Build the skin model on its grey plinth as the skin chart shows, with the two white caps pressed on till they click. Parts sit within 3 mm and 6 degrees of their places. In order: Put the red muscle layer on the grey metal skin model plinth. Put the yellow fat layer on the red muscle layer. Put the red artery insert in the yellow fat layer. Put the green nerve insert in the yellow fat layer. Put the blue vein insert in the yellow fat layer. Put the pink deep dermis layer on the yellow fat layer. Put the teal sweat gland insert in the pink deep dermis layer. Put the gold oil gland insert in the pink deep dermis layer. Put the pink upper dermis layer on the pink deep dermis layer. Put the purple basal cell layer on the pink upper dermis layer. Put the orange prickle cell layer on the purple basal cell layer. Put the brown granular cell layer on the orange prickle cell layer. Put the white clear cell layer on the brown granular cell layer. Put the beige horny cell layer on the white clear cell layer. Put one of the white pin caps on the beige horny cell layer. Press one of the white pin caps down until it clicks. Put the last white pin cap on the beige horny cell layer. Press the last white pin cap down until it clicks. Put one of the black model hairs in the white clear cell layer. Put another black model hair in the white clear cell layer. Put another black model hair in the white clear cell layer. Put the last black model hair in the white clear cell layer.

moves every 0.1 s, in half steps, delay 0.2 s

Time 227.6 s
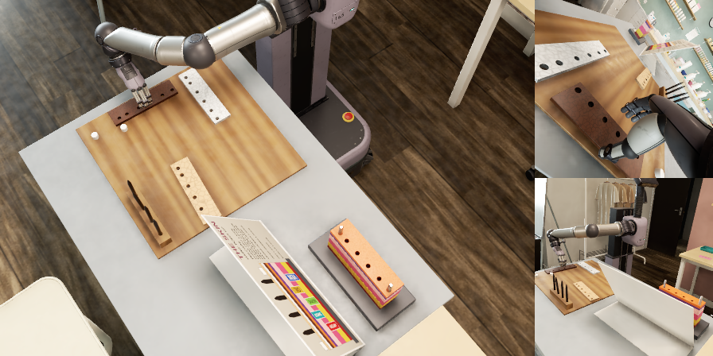C564 R400880510500600500555500416064t513501605i518577605m503578605r490578602e451819500

hold
R502518499
R502538499498502501500
R501548502
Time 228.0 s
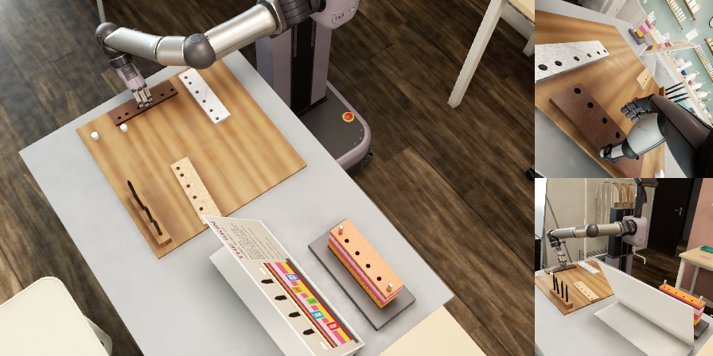C564 R401880510500600500555500416064t513501605i518577606m503578605r490578602e451819500

R503542501
R503526501
hold
hold
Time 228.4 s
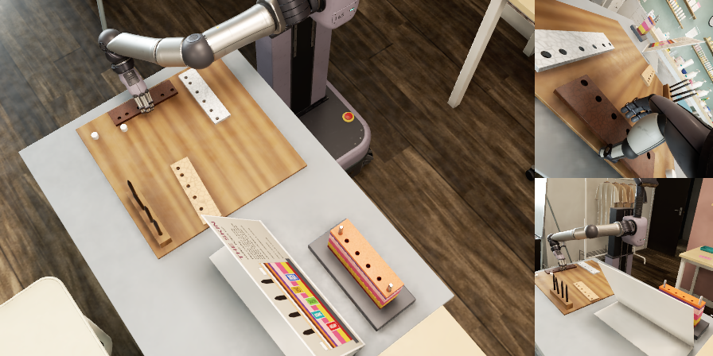C564 R401888510500600499554500416064t513501605i518577605m503578605r490578602e450821502

hold
Rt500507500i500492500m500492500r500491500
Rt500502500i500499500m500499500r500495500
Rt500513500i500494500m500496500r500495500
Rt501525497i500488499m501492499r500497500
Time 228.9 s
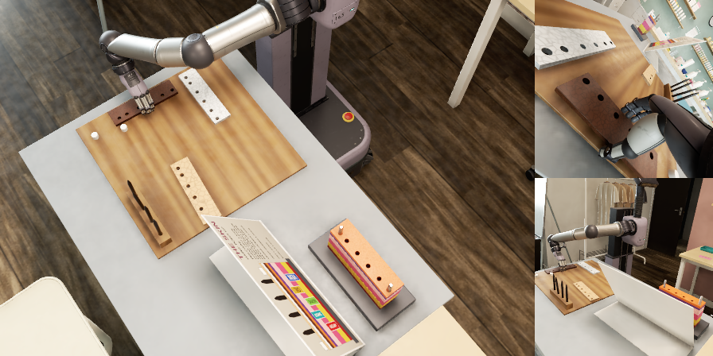C564 R401888510500600499554499416061t513502605i518576606m503577605r490576602e450821502

Rt502532494i499482498m501489499
Rm500492499r500495500
Rt502531492i499481497m500489498r500494500
Ri500480497
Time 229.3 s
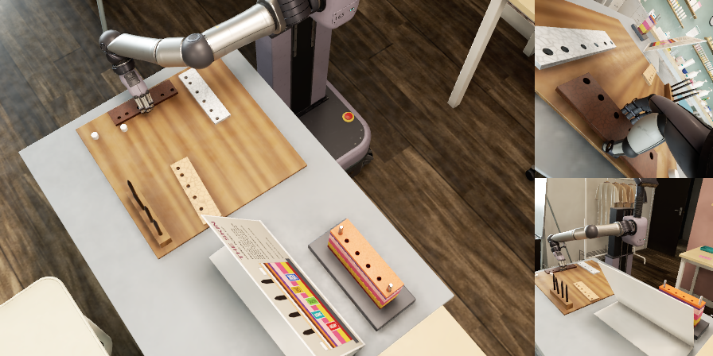C564 R401888510500600500554500416050t513509605i518571605m503572605r490572602e450821502

hold
Rt501530493i500482498m500491499
Rt501527494i500484498m500492499
Rt500524495i500486498m500493499r500496500
Rt500521497i500488499m501494499
Rt500519497i500489499r501497500
Rt500518498m500495500
Rt499518498
Rt500520497
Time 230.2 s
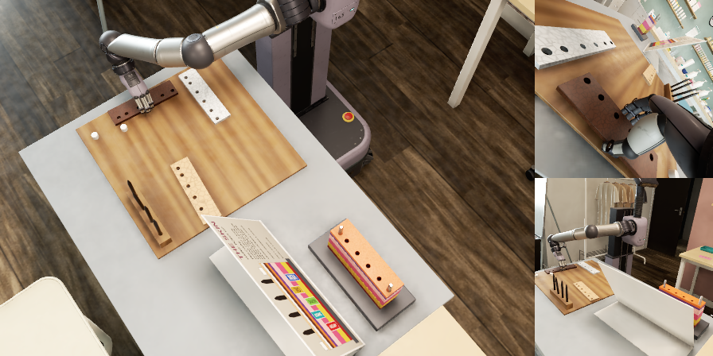C564 R401888510500600499554500416050t513508604i517571605m503571605r489571602e450821502

R505484497t500524496i500487499m500494499
R510456493t500527495i500485499m500493499r500496500
R526436480500506500500t501529494i500484498m500492498
R551438460500518500500m500492499e552474436
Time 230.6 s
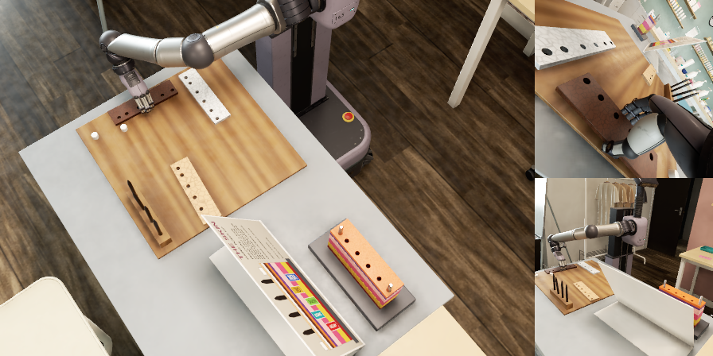C564 R401888510500600499554500416050t513508604i518571605m503571605r490571602e450821502

R575450440500528500500t501528494e576478417
R593460427502534499500t501527495e598472410
R602462419502536499500t501526495i499486498e608460418
R606462417499536498500t501525496m501493499e621464425
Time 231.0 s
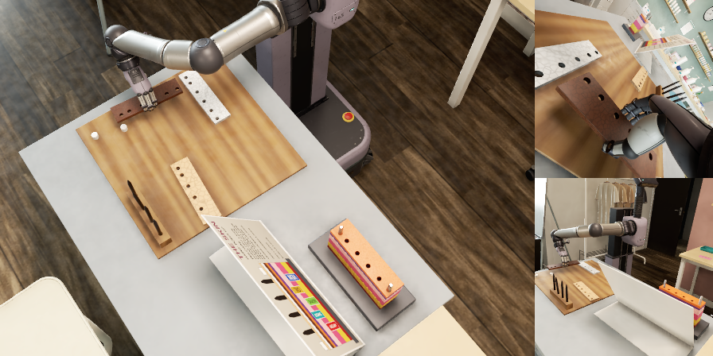C564 R406879505499600499549499413049t513509604i518570605m503571605r490571602e458816492

R604460418499536498500t501523496i500487499
R604462418499536498500i500488499m500494499r500497499
R603462417499536498500t500522497
R604460418500536500500t500521497
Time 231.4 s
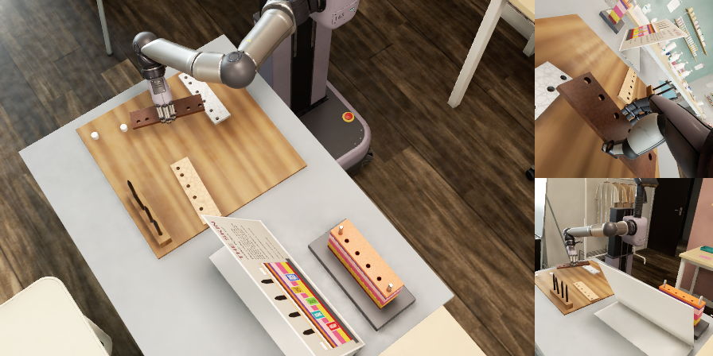C564 R423872491499600500528500404049t513508605i517570605m503571605r490571602e479810478

R604460418500536500500e659470493
R604460418499536498500e662480508
R604462418499536498500t500524496i500487499r500496500
R603462417499536498500t500525496i500486499m501493499
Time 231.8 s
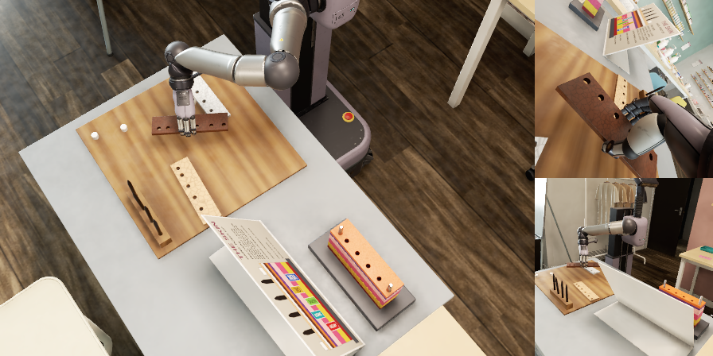C564 R443865474499600500503500400050t513508605i518570605m503571605r489571602e506802473

R604462418500536500500t501526496e653500555
R604460418500536500500t501526495e643510565
R604460418500536500500m500493499e628514573
R604460418499536498500e609516574
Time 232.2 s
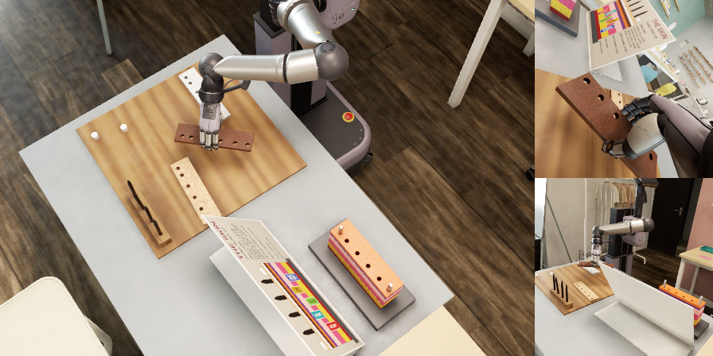C564 R461859459500600500481500402049t513508605i518570605m503571605r489571602e535800479

R602462419499538498500e589520571
R602462419499538498500e571524562
R604462418498538501500e556524554
R603460417498536501500e542542537
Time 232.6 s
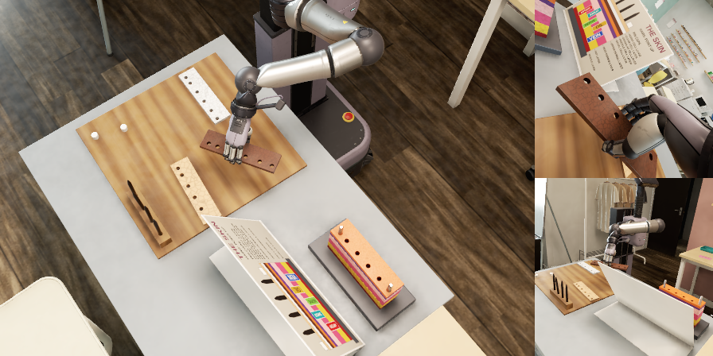C564 R479852444500600501459501409049t513509605i518571606m503571605r489571602e556803491

R604460418498536501500e527564517
R602462419499538498500t500524496r501496500e511566499
R603464421499538498500e499548489
R600464423499536498500e487522480
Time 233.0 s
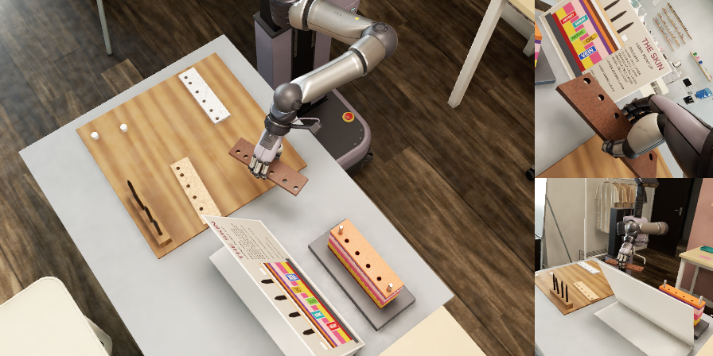C564 R497845429499600500440500420049t513509605i518571606m503571605r489571602e564811499

R586466435497532499500e483504475
R563474451497524499500e481498476
R539484471497516499500
R519492488
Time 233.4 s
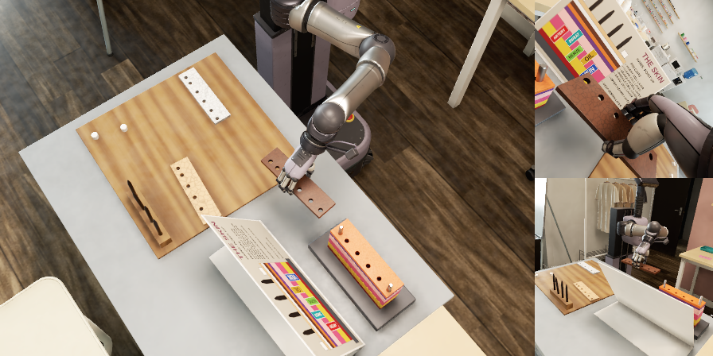C564 R514839415500600500424500435049t513509605i518571606m503571605r490571602e563817496

hold
R502496504500500500500
hold
hold
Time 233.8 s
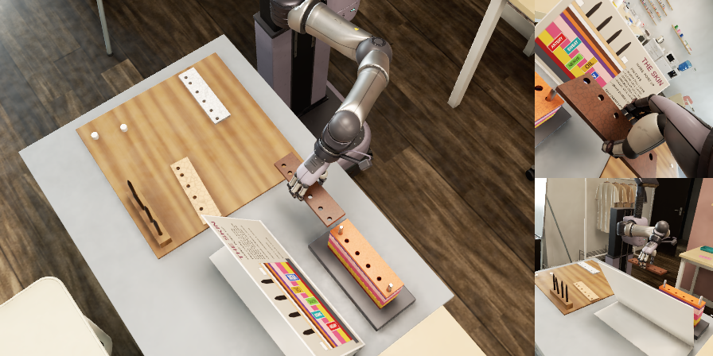C564 R519838411500600500420500440049t513509605i518570606m503571605r490571602e561816494

B504500500
B513502500
B527503500
R507500496 B541505500
B553506500
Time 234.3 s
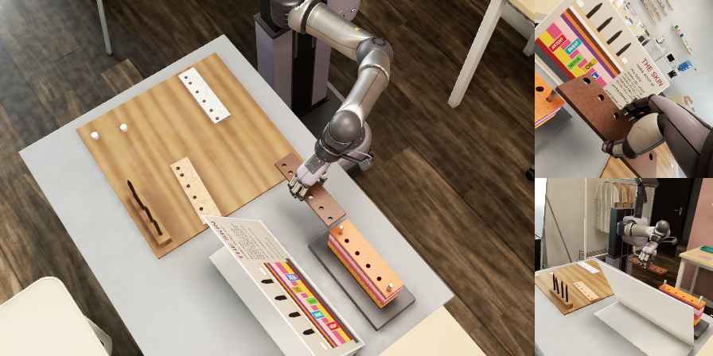C564 R520837410500600500420500440049t513509605i518570606m503571605r490571602e562816492

B559507500
B561506500
B559506500
B554506500
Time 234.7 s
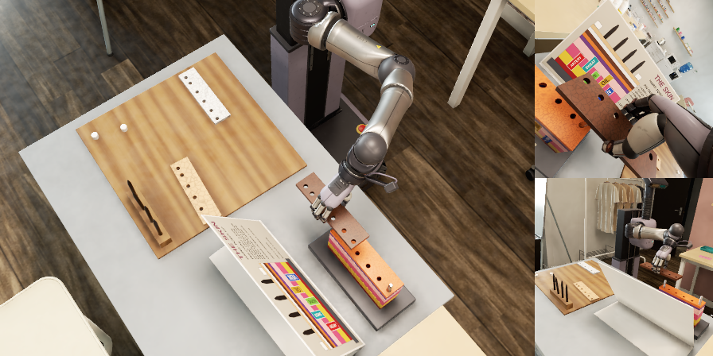C564 R535838394500600500420500440049t513509605i518570606m503571605r490571602e576816477

B544505500
B532504500
B518502500
hold
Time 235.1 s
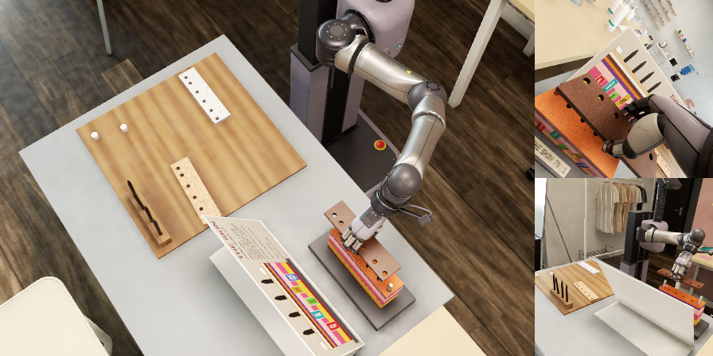C564 R550838376500600500420500440049t513509605i518570606m503571605r490571602e591816460

hold
hold
hold
hold
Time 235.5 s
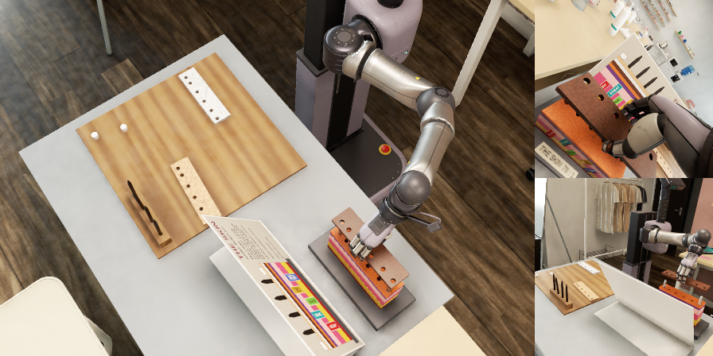C564 R553837373500600500420500440049t513509605i518570606m503571605r490571602e595816456

hold
hold
hold
R503508505
